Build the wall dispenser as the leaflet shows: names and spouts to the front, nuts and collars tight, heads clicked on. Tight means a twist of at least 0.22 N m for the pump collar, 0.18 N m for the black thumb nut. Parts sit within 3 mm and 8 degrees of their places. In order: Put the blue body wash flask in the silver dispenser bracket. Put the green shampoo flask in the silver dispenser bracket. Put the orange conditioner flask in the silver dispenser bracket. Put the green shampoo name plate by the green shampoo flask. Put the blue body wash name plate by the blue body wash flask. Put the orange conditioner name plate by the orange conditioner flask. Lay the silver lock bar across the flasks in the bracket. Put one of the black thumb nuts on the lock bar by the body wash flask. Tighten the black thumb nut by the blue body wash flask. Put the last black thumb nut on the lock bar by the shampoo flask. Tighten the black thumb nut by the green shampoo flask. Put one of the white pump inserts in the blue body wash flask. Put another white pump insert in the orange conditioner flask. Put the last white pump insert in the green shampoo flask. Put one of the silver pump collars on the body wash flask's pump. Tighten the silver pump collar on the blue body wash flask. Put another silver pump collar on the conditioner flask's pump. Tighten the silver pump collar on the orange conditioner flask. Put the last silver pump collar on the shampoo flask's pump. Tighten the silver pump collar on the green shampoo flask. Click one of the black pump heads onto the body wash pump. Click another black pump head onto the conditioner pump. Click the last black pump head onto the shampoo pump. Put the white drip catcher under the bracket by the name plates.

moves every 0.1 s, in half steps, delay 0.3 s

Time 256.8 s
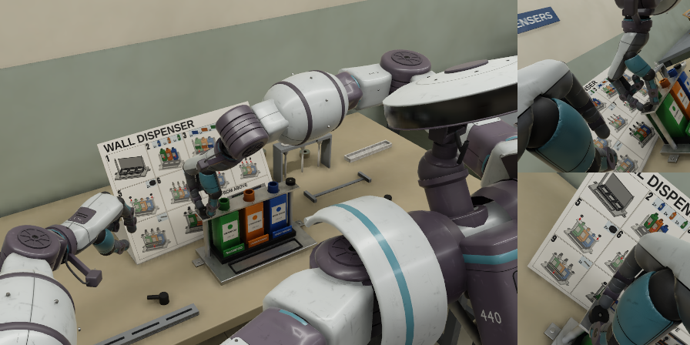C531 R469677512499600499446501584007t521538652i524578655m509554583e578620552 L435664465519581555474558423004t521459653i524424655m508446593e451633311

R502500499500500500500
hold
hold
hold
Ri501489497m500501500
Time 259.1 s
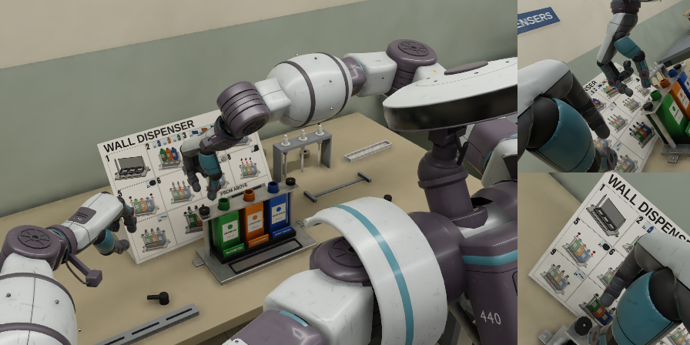C531 R469665512500600500429500570018t521531654i523587656m509553595e585615554 L435664465519581555474558423004t521459653i524424655m508446593e451633311

Rt500484496i506512497m503542509
Ri502504499m503525500
Rm501513500
R500500500500496500500t500507501i500499500m500495500
R501500497500480500500t500511502i500494501m500488500
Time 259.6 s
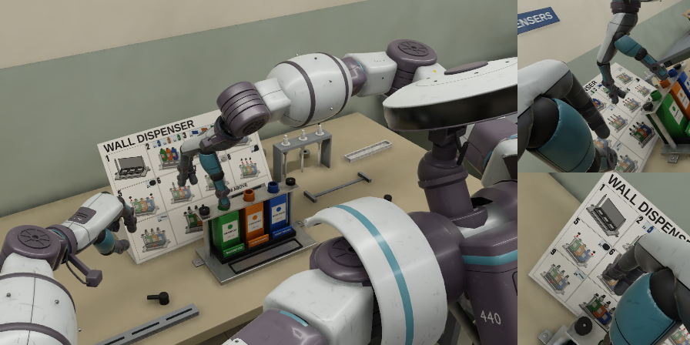C531 R469665512500600500429500570116t521487652i533627655m508620654e585615554 L435664465519581555474558423004t521459653i524424655m508446593e451633311

R500500496500462500500t500513501i500491501m500489500
R501500497500454500500t500512500i500490500m500492500e539518517
R501502502498452501500t500511500i500490500m500491500
R499502503498452501500t500511500i500490500m500490500
R500502504498452501500t500511500i500490500m500489500
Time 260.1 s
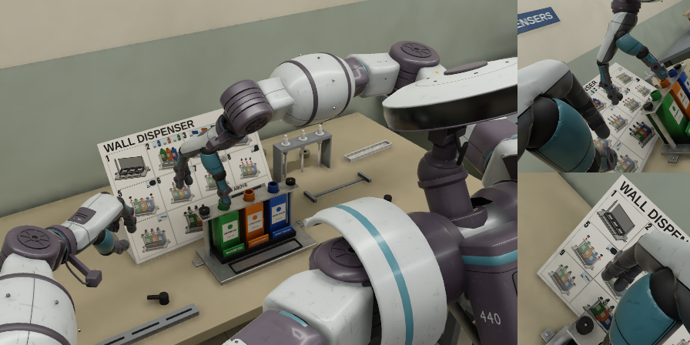C531 R469665511501600501414500551097t521500653i533619655m509616655e589617556 L435664465519581555474558423004t521459653i524424655m508446593e451633311

R499500503498450501500t500511500i500490500m500489500e525522510
R499500503498450501500t500510500i500490500m500489500
R499500503498452501500t500510500i500490500m500489500
R499502503498452501500t500509500i500489500m500489500
R499500503498452501500t500509500i500489500m500489500
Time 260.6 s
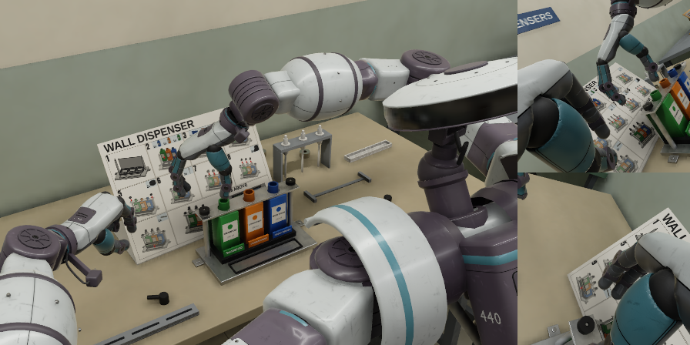C531 R469665511500600501401500513067t521515653i533604655m509601655e596624559 L435664465519581555474558423004t521459653i524424655m508446593e451633311

R499502503497452499500t500509500i500489500m500495500
R498500501499452498500t500508500i500494500m500495500
R498504501500452500500t500503500i500494500m500496500
R498516501498462501500t500503500i500495500
R499530503499472498500t500503499i500496499m500498499e483528496
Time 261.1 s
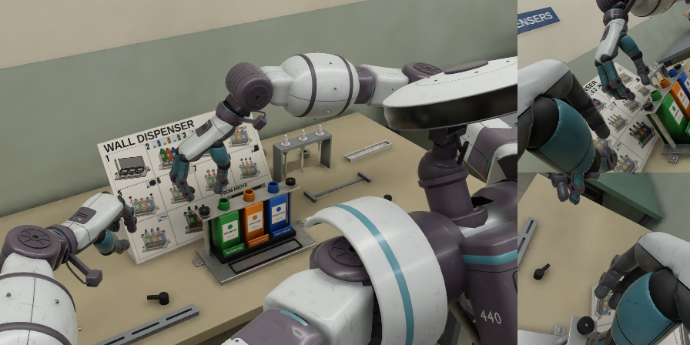C531 R468665512500600500405500468037t521529653i533588655m509586655e595633560 L435664465519581555474558423004t521459653i524424655m508446593e451633311

R498534501499476498500t500501500m500499500e488524496
R497536499500478500500t500501500
R498536501500478500500
R500532500500478500500
R500520500500486500500
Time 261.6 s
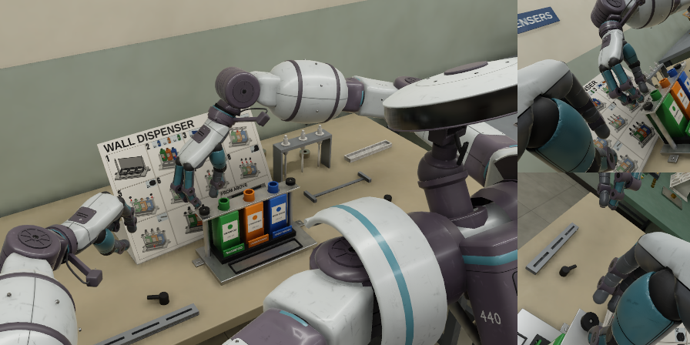C531 R468671512500600500420500441028t521534653i533582654m509582654e591641558 L435664465519581555474558423004t521459653i524424655m508446593e451633311

Ri500500501
hold
hold
hold
hold
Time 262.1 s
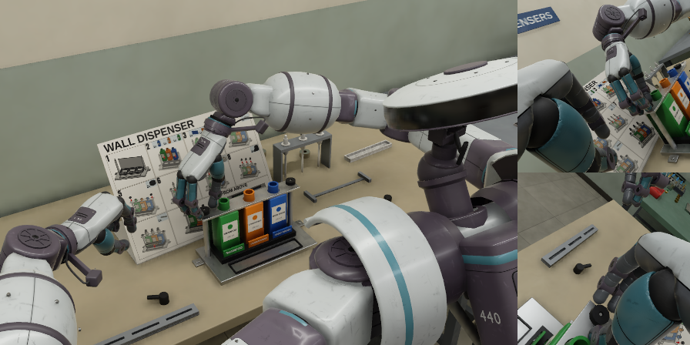C531 R467677512500600500428500431028t521534653i533582655m509582655e589645558 L435664465519581555474558423004t521459653i524424655m508446593e451633311

R500502500499502498500t500503500i500495500m500496500
R498502501499504498500t500505500i500494500m500495500
R498500501500506500500i500493500m500495500
R500500500500510500500t500504500i500499499m500495500
R503500501500514500500t500499500m500495500
R503500501500518500500t500499500i500500499m500495500
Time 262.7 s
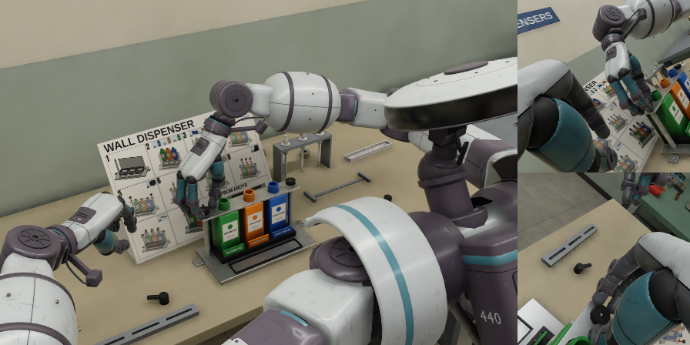C531 R467677512501600500426500433020t521537653i534578655m509577655e589645558 L435664465519581555474558423004t521459653i524424655m508446593e451633311

R503500501500530500500t501507498i499494499m500497498e523480509
R502500499500540500500t502521494i498487497m499491495
R503500501501546502500t504533488i497482494m499485492
R503500501501546502500t505535486i497481493m499484492
R502500499501546502500i497481493e517466504
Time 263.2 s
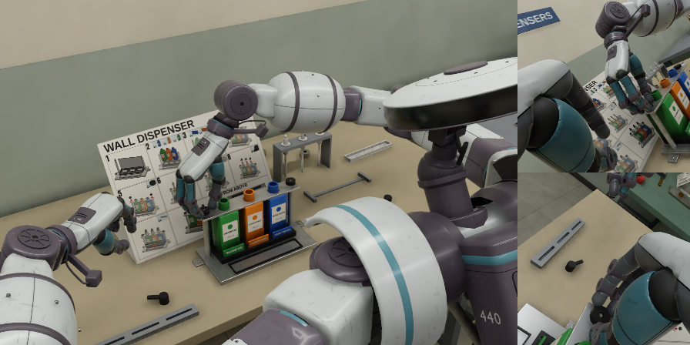C531 R468677512501600500414501448016t521539653i534577655m509574655e594641559 L435664465519581555474558423004t521459653i524424655m508446593e451633311

R502500499500546500500i497480493
R502498499502546499500
R501500497502546499500t505532487m499487494
R501500497503546501500
R501500497501546502500e488478496
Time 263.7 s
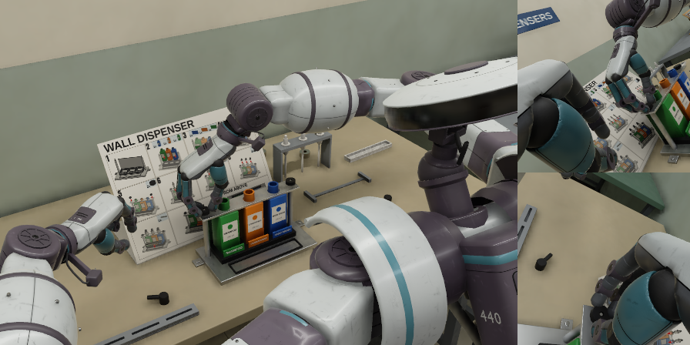C531 R468677512501600499401500489012t521542652i535576655m508572653e597634560 L435664465519581555474558423004t521459653i524424655m508446593e451633311

R501500497500546500500
R501500497502546499500
R501500497502546499500i495479492
R501500497502546499500e468480489
R501500497502544499500
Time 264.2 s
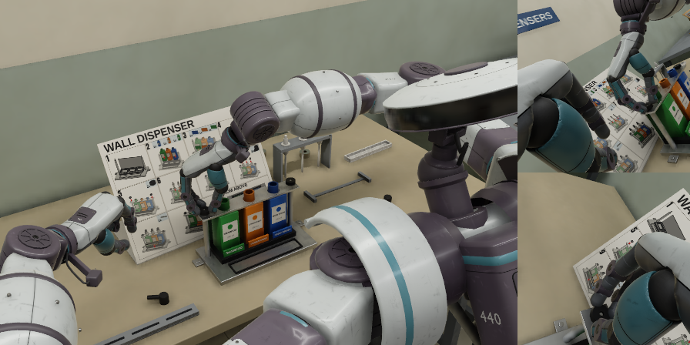C531 R469677511500600499405501531011t520542652i535576655m507572653e593629559 L435664465519581555474558423004t521459653i524424655m508446593e451633311

R501500497502544499500
R501500497501546497500e454482481
R501500497501546497500
R500500496501546497500
R500500496502546499500e456490480
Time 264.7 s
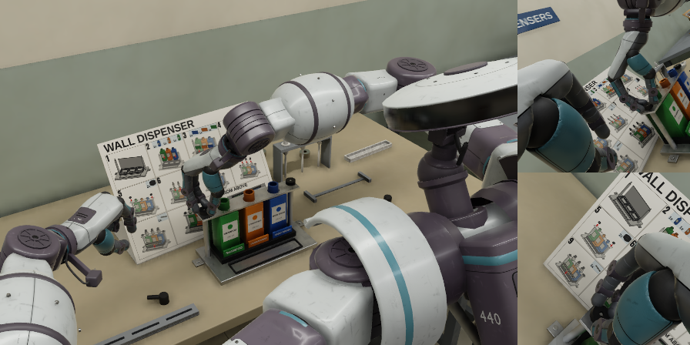C531 R469677511500600499426500568012t520542652i534577655m507571653e584625555 L435664465519581555474558423004t521459653i524424655m508446593e451633311

R500502496502544499500t506531487i496477491m501489495e454474475
R500502496501544497500e457448471
R500502496501544497500e456428463
R500502494501542497500e460426462
R499502496501526497500e472450472
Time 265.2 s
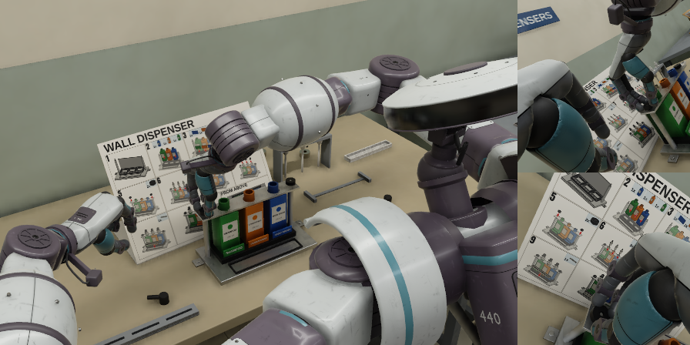C531 R469677511499600499461500592012t520542652i534577655m508571653e573618549 L435664465519581555474558423004t521459653i524424655m508446593e451633311

R499502496499510498500
hold
hold
R500500500500500500500
hold
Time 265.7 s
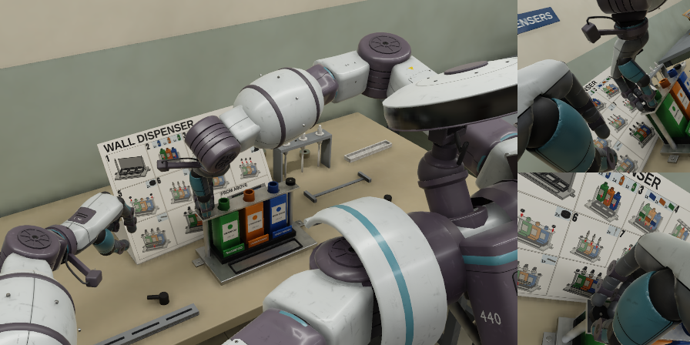C531 R469677511500600500486500599012t520542652i534577655m508572654e567608544 L435664465519581555474558423004t521459653i524424655m508446593e451633311

hold
hold
R499502498499498498500t505527490i496480492m500490495
R499502496499494498500t502511496i498491497m500496498
R500502496500492500500t500499500i500501500m500501500
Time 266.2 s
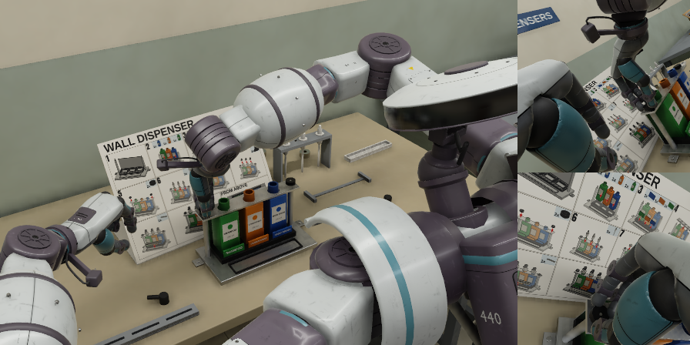C531 R469677511500600500486500599012t520542652i534577655m508572654e568608544 L435664465519581555474558423004t521459653i524424655m508446593e451633311

R501500497500490500500
R499490498500490500500t500499500
R499480498500482500500i499500500m500501500
R500482500500448500500t500498500i499501500m500502500e550490524
R501492504498416501500t500494500i500505499m500507499e583508543
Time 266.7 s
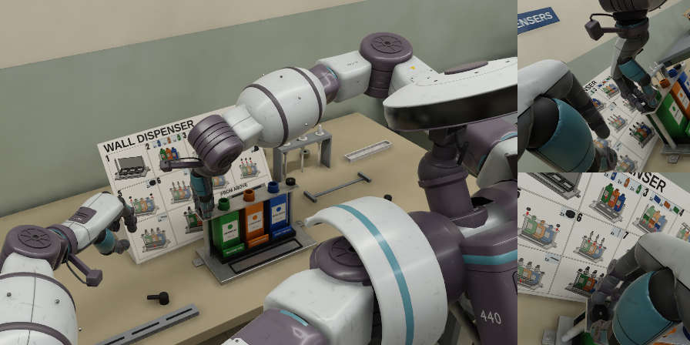C531 R469676511500600500479500598016t520541652i535580656m508574654e569608545 L435664465519581555474558423004t521459653i524424655m508446593e451633311

R502496506498400501500i500503499m501507499e596524549
R502498506498398501500t501496501m501505501
R500498504497406503500t501498501e584528536
R498498505497416503500e565518525 Le500496500
R497498503496422501500
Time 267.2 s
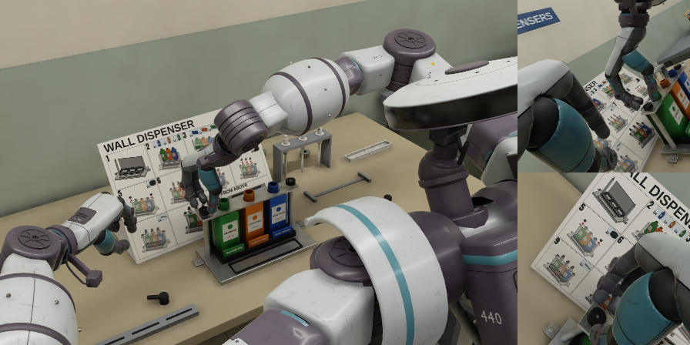C531 R469674511502600501419501558027t521535652i534583655m509582654e587611554 L435664465519581555474558423004t521459653i524424655m508446593e451633310

R499498503496424501500
R498500505496426501500e518546513
R498500505496428500500
R497500503496430500500
R496500501496430500500
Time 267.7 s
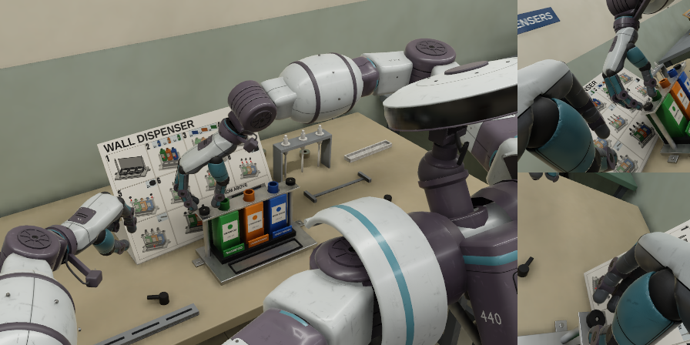C531 R468673511500600501401501488028t521534653i534583655m509582655e598618559 L435664465519581555474558423004t521459653i524424655m508446593e451633311

R498506501497442499500
R497514499497462499500
R499518498497476499500e483524496
R500520500499482498500
R500514500500486500500
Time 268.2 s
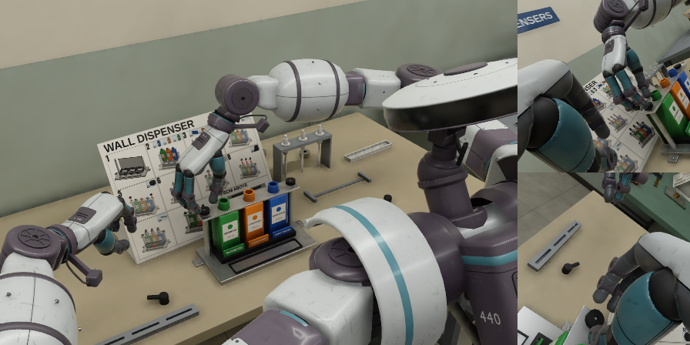C531 R467674512500600500421500439028t521534653i534583655m509582655e593633559 L435664465519581555474558423004t521459653i524424655m508446593e451633311

hold
R500502500
hold
hold
hold
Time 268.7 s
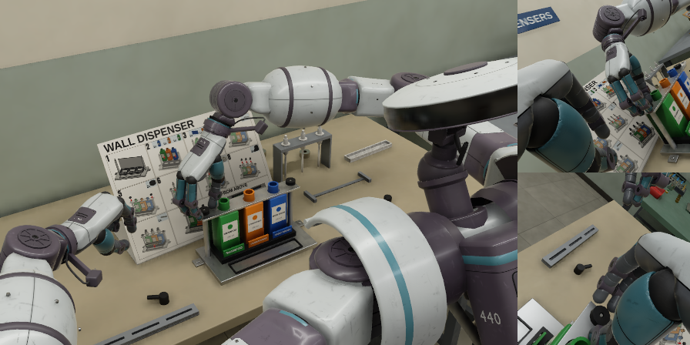C531 R467677512500600500427500431028t521534653i534583655m509582655e591636558 L435664465519581555474558423004t521459653i524424655m508446593e451632311

R500500500500502500500t500502500i500498500m500497500
R501500502500504500500t500505500i500495500m500494500
R501500502502508499500t500505500
R500500500502510499500t500505500i500495500m500494499
R501500497500512500500t500504500i500499500m500494500
R502500499500518500500t500499500m500497500
R502500499500530500500t502513496i499493498m499495497e521472505
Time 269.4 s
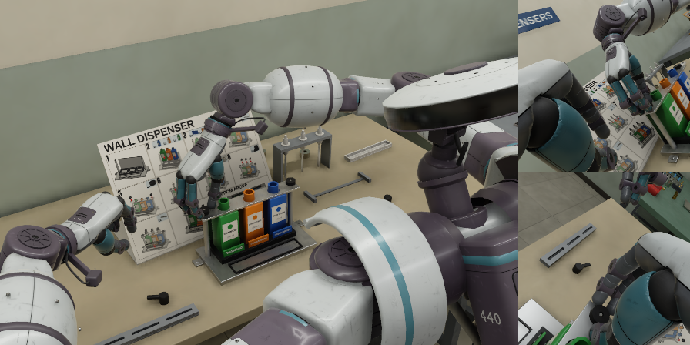C531 R467677512501600500425501434019t521538653i534579655m509577655e591634559 L435664465519581555474558423004t521459653i524424655m508446593e451632311

R502502499500540500500t504526491i498486496m499489494
R504500499501546502500t506536486i497482494m499484492
R502500499501546502500m499485493
R501500497501546502500t508534486i497482493m499484492e515450499
R503500497502548499500
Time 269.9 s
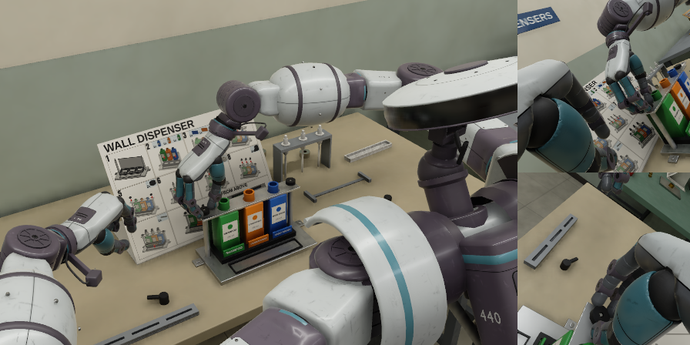C531 R468677512501600500408501460013t518541652i534577655m509573654e596628560 L435664465519581555474558423004t521459653i524424655m508446593e451632311

R503500497502548499500t511533487m499485493
R500500496501546502500
R502498495501546502500
R502498495501546502500e483470489
R500500494502546499500t513532487i495481493
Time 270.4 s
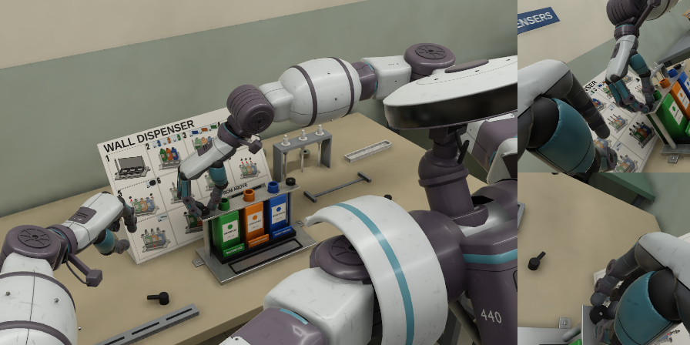C531 R468677512501600500400501497010t516543652i535576654m509571653e598617559 L435664465519581555474558423004t521459653i524424655m508446593e451632311

R500500494502548499500
R500500494500548500500
R500500494501546502500t515532487e466480485
R500500494502546499500
R500500494502546499500
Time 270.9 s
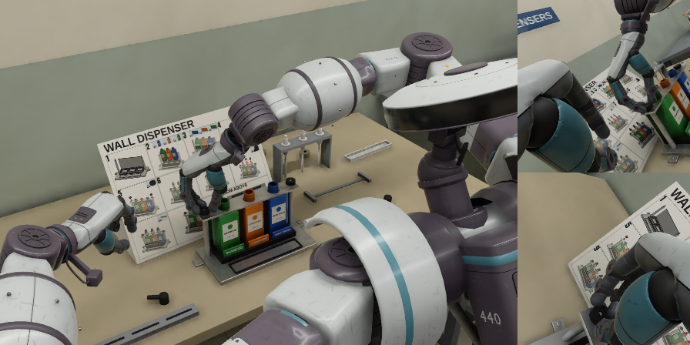C531 R469677512500600499410501543010t515543652i535576654m509572654e592611556 L435664465519581555474558423004t521459653i524424655m508446593e451633311

R500502496502536499500t517532487e466484483
R500502496502524499500
R500504496500518500500
R499510492500514500500t506524490i497482494m499487494
R497512493499514498500
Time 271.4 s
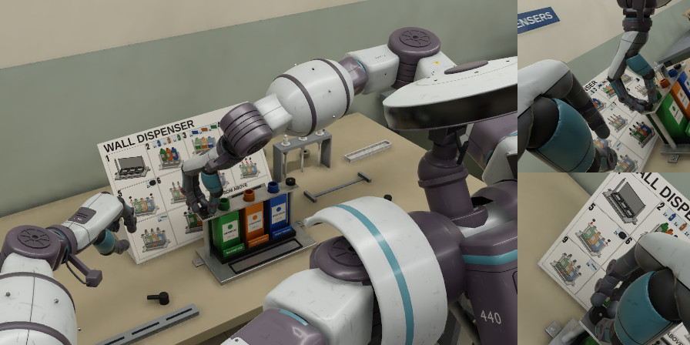C531 R469676512500600500429500571002t519550650i534576654m508569653e585606552 L435664465519581555474558423004t521459653i524424655m508446593e451632311

R497514493499518498500t505523489i497484495
R497514493499528498500e466494483
R497514493499538496500t506524489e455490477
R498514494499544496500i497485494
R498514494499542496500
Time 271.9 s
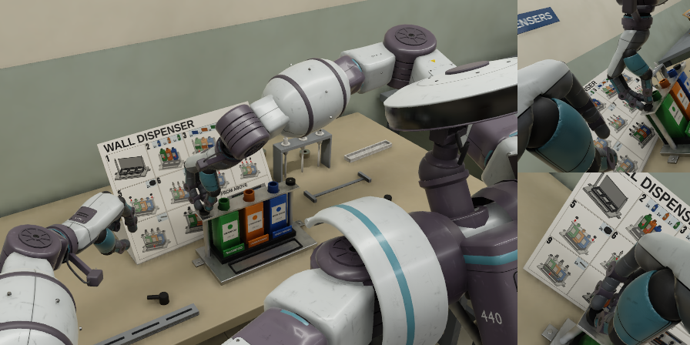C531 R469675511499600500440499580000t519552650i534572654m508562650e580605550 L435664465519581555474558423004t521459653i524424655m508446593e451632311

R499514496499528496500t506523489
hold
R502514499
hold
R498500501500500500500
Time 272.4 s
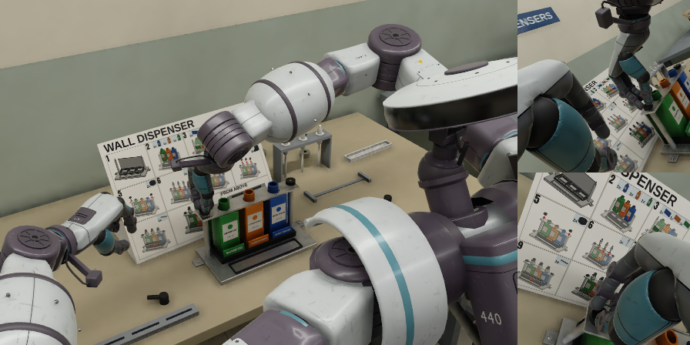C531 R469675510499600500468499595000t520553650i534572654m508563650e572604546 L435664465519581555474558423004t521459653i524424655m508446593e451632311

hold
hold
hold
Rt505522490
Rt504516493i498489495m500498498
Rt503498500i499500499m501509502
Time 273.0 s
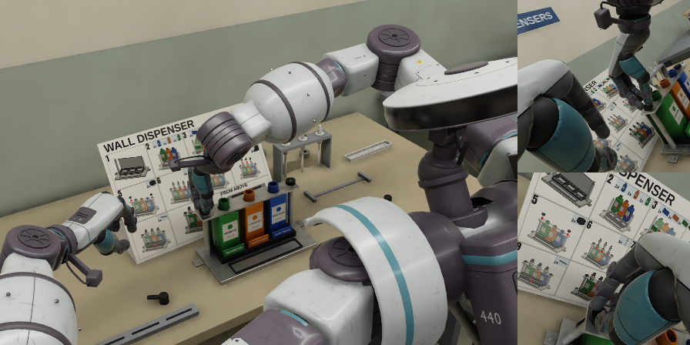C531 R468675511499600500468499595000t520553650i533572654m508563650e572604546 L435664465519581555474558423004t521459653i524424655m508446593e451632311

Rt502484503i500509500m501516503
Rt502480504i500511501m501517504
Rt500483503i501511502m501515504
R501504502t500493501i500504501m501513504
Rm501511503
Ri500499500m500503501
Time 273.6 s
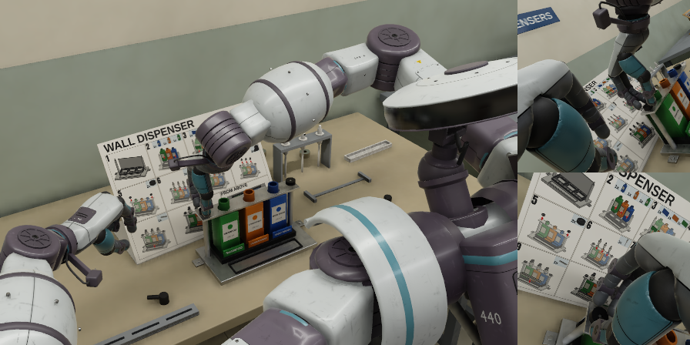C531 R468675510499600501468499595024t522535653i534582655m509577652e572604546 L435664465519581555474558423004t521459653i524424655m508446593e451632311

Rm500497500
Rm499496499
hold
hold
R502506499499498498500
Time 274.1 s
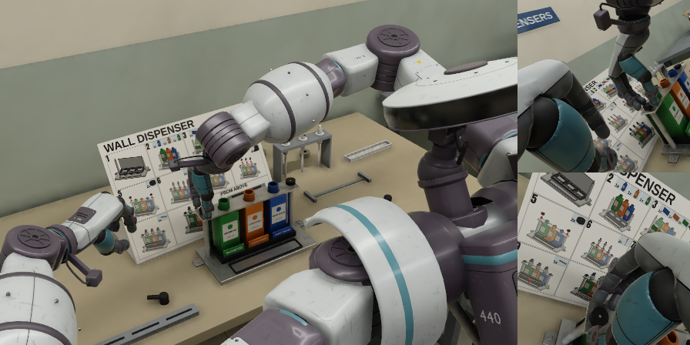C531 R468675511499600500468499595029t522533653i534582655m509583655e572604546 L435664465519581555474558423004t521459653i524424655m508446593e451632311

R504512499499496496500
R502510499499494498500
R500502500500492500500
R500488500500490500500
R501478502500482500500
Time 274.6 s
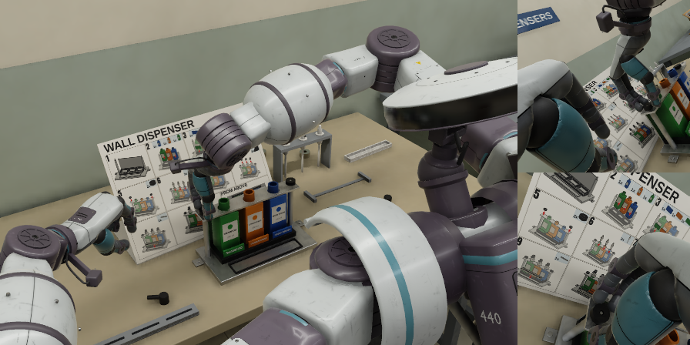C531 R469677511500600500466500594029t522533653i534582655m509583654e573605546 L435664465519581555474558423004t521459653i524424655m508446593e451632311

R501480502500448500500e549496522
R501490504500416500500e584510541
R502492506498404501500e589526543
R502494506498406501500e585526538
R500502504499430503500e555516522
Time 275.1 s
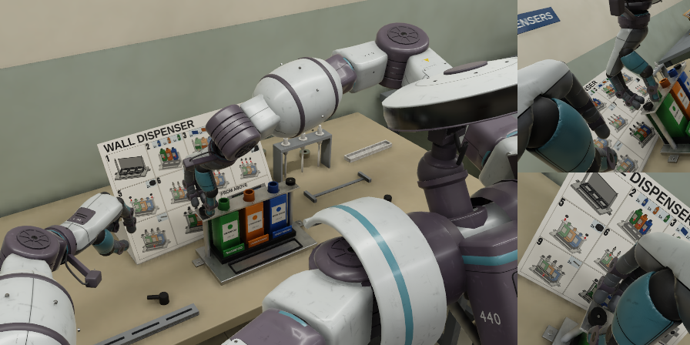C531 R469674511501600501433500574029t522533653i534582655m509583654e582605551 L435664465519581555474558423004t521459653i524424655m508446593e451632311

R499514503497460503500
R498520501496476501500
R498520501498482501500
R499514503498488501500
hold
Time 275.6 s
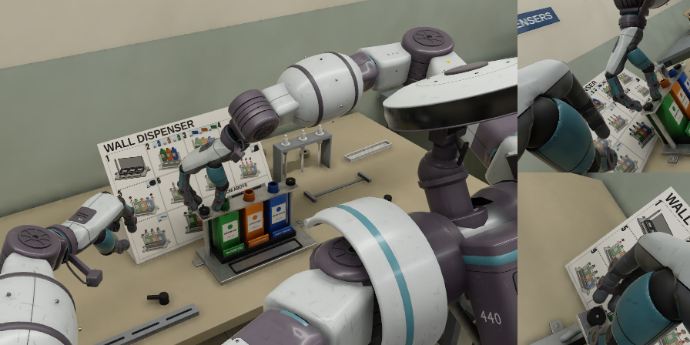C531 R469675511500600501404500528029t522533653i534582655m509583654e595610557 L435664465519581555474558423004t521459653i524424655m508446593e451632311

hold
hold
hold
hold
hold
R501500497
